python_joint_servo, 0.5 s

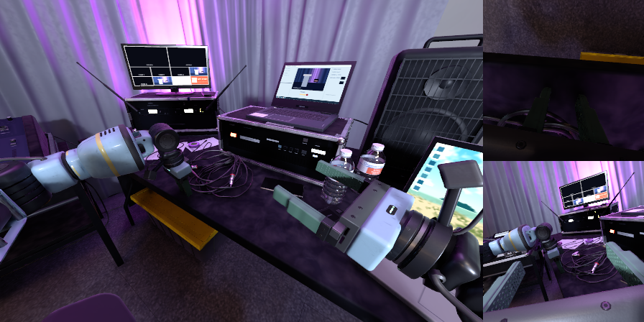R joints 83 9 -36 120 -121 48 -3, 494 96 236, 27 96 8, 96 -28 0, 110. L joints 112 76 -69 96 85 -88 -170, 536 491 15, 15 -2 -99, 16 99 0, 34. Torso joints 221. Head 34 28. Camera 246 51 396, 73 50 -48, 56 -83 0
right.servo_j([1.440, 0.151, -0.623, 2.102, -2.109, 0.844, -0.048])
right.gripper.move(0.110)
left.servo_j([1.962, 1.319, -1.199, 1.667, 1.486, -1.531, -2.967])
left.gripper.move(0.034)
torso.move(0.221)
head.move(0.599, 0.497)

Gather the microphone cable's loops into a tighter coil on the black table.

right.servo_j([1.440, 0.152, -0.623, 2.101, -2.107, 0.843, -0.050])
left.servo_j([1.968, 1.275, -1.194, 1.616, 1.468, -1.541, -2.978])
left.gripper.move(0.033)
head.move(0.596, 0.497)
